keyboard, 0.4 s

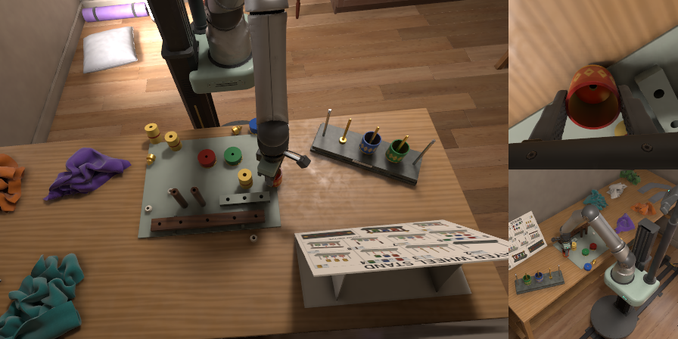R 7 785 397, 0 100 -1, -41 0 -91, 50. Base. Camera 833, -6 88 47, 100 6 0

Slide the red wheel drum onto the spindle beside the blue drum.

> d1 r11 w1 x12
